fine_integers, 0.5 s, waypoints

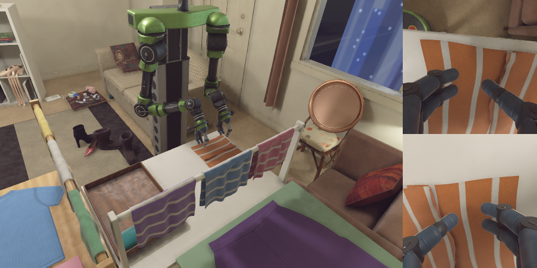R 400 -74 72, 18 0 -98, -98 8 -18, 28, tips 0 -23 146, 12 22 147, -12 22 147. L 400 99 71, 18 0 -98, 98 0 18, 28, tips 0 23 146, 12 -22 147, -12 -22 147. Base. Camera 1311 -816 1004, -63 50 -59, 60 80 5
39966,-7418,7160,-20357,22082,-1806,2801,0,-2321,14564,1152,2187,14682,-1151,2193,14677,39976,9935,7123,21255,21324,1919,2792,0,2305,14568,1151,-2204,14677,-1152,-2191,14689,0,0,0

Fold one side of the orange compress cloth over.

35974,-6826,4979,-21267,23166,77,2805,0,-2267,14559,1151,2195,14677,-1151,2202,14672,35928,10470,4943,22175,22260,-22,2794,0,2238,14561,1151,-2213,14672,-1151,-2126,14679,-14,-17,1
